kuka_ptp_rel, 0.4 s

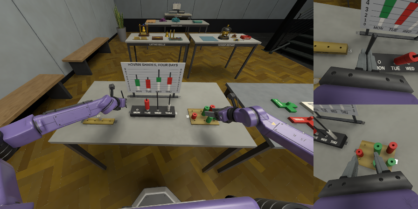R joints 97 100 76 126 67 44 -2, 504 -358 129, 69 27 -67, 35 -93 0, 48. L joints 96 51 75 106 30 54 51, 648 173 123, 76 -16 -63, -21 -98 0, 6. Torso joints 713. Base. Head -4 46. Camera 130 -6 610, 69 -5 -72, -8 -100 0

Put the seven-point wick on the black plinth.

R: PTP_REL {A1 0.36, A2 -8.03, A3 -4.68, A4 -18.71, A5 20.64, A6 -4.92, A7 -21.43}
L: PTP_REL {A1 0.01, A2 0.09, A3 0.00, A4 0.10, A5 -0.03, A6 0.00, A7 0.02}
L: GRIP(0.3)
